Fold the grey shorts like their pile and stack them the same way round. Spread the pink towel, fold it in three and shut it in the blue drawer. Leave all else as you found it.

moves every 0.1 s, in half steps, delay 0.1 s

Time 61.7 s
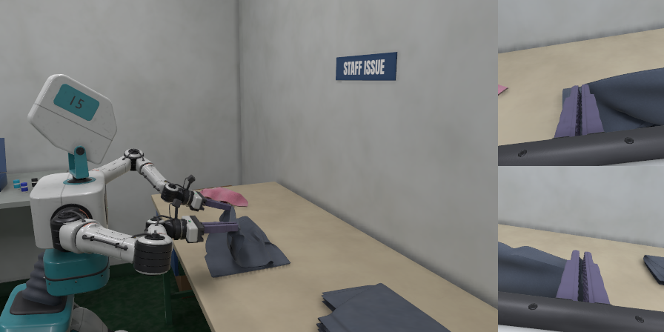C512 R488625577593509534535500406007e441605482 L478639673589533532534500406004e370590703

R477556491504500489500 L494520499505500486500e506530501
R482552492504502489500 L496518499505500486500
R484548493502502491500 L496516499506500488500
R486544495503500493500 L496516499504500491500
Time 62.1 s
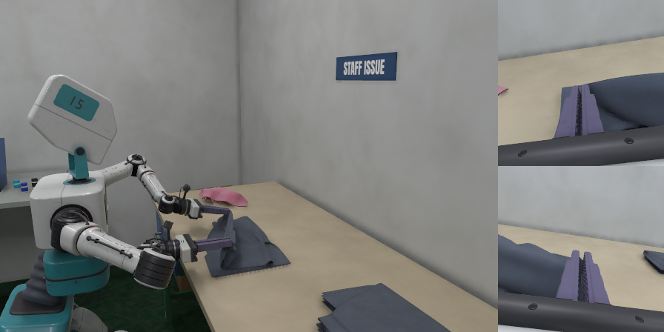C512 R483639575594500534534500406007e441617484 L477643673592522533534500406004e372597703

R488538494503500493500 L496514499502500491500
R493522496
L500502502501498498500
R500500500
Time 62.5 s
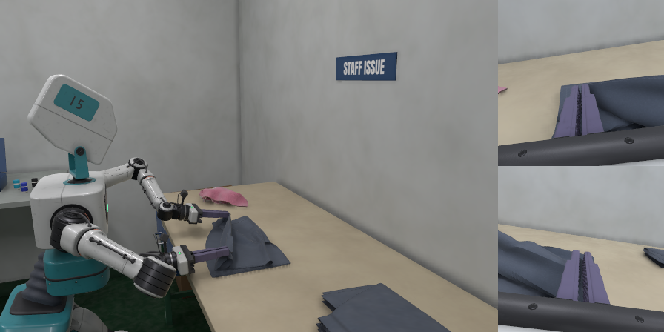C512 R481644575594496534534500406007e441621484 L476645672593517534534500406004e373600703

hold
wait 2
R502500500 L500500502
hold
hold
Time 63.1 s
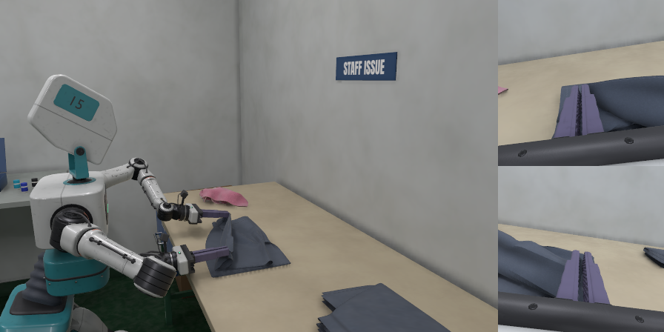C512 R481644575594497534534500406007e441621485 L476645672593517534534500406004e373600703

hold
R513482503 L507492504
R527464508500500498500 L512484506
R534452513e506468499 L516478507
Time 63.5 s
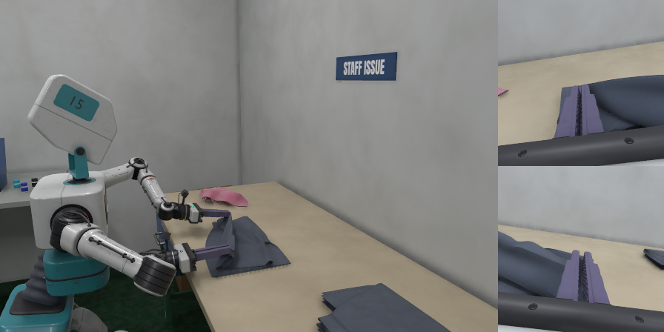C512 R484640576594496534534500406007e441619484 L478643673592517534534500406004e373599703

R536446512501500498500e506464501 L518476506
R540442513e506462499 L520474506
R545440516501500498500 L520472508
R550436519 L523474509500500498500
